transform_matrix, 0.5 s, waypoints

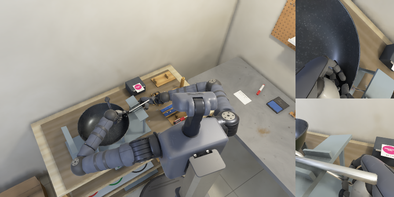R 526 91 103, -20 59 -78, 94 34 1, 0, tips 18 40 105, 19 55 107, 7 45 63, -11 43 56, -22 42 51. L 484 206 178, 29 -82 -49, -38 -57 73, 1, tips 18 -35 105, 18 -60 108, 6 -42 72, -10 -40 65, -22 -40 58. Base. Camera -417 386 1478, 58 -22 -78, -33 -94 2
right matrix: -0.274 0.940 -0.203 0.526 0.733 0.341 0.589 0.091 0.623 0.012 -0.782 0.103; gripper: 0.000; thumb: 0.018 0.040 0.105; index: 0.019 0.055 0.107; middle: 0.007 0.045 0.063; ring: -0.011 0.043 0.056; little: -0.022 0.042 0.051
left matrix: 0.875 -0.384 0.294 0.484 0.026 -0.569 -0.822 0.206 0.483 0.727 -0.488 0.178; gripper: 0.001; thumb: 0.018 -0.035 0.105; index: 0.018 -0.060 0.108; middle: 0.006 -0.042 0.072; ring: -0.010 -0.040 0.065; little: -0.022 -0.040 0.058
base: 0.000 0.000 0.000

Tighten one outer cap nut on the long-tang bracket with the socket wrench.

right matrix: -0.309 0.951 -0.007 0.530 0.729 0.242 0.641 0.091 0.611 0.193 -0.768 0.103; thumb: 0.022 0.065 0.087; index: 0.027 0.025 0.075; ring: -0.010 0.043 0.056
left matrix: 0.934 -0.211 0.287 0.484 0.129 -0.551 -0.825 0.205 0.332 0.807 -0.488 0.177; gripper: 0.004; thumb: 0.017 -0.033 0.107; middle: 0.006 -0.043 0.074; ring: -0.010 -0.040 0.066; little: -0.021 -0.039 0.060
